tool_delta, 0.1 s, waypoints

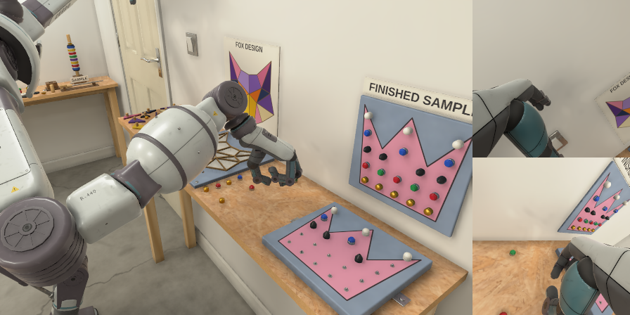R 84 454 722, 0 100 -1, 98 0 -21, 7, tips 24 39 133, 27 78 135, 9 55 93. L -285 0 1247, 30 93 19, -83 36 -42, 119, tips 22 14 152, 30 -130 154, 6 -130 154. Base. Camera 1346, -1 46 89, 100 3 0

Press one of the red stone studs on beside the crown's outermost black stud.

R524463503501500499499t500500500m500500500 L500500500499500500500 B500500500
